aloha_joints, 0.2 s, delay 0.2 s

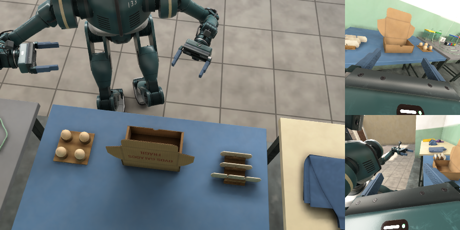R joints 10 61 21 115 -31 80 -58, 328 -250 229, 0 100 -7, 99 1 14, 110. L joints -18 42 31 143 -97 44 -17, 395 242 141, 80 -60 -8, -60 -80 -1, 110. Torso joints 247. Base. Camera 1134 9 1189, -46 11 -88, 18 98 4
[-0.319, 0.740, 0.545, 2.501, -1.695, 0.762, -0.293, 1.00, 0.170, 1.058, 0.363, 2.005, -0.544, 1.404, -1.012, 1.00, 0.247, 0.000, 0.000, 0.000]

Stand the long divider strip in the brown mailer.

[-0.319, 0.741, 0.543, 2.499, -1.694, 0.761, -0.295, 1.00, 0.173, 1.059, 0.360, 2.004, -0.544, 1.404, -1.013, 1.00, 0.247, 0.048, 0.061, -0.082]
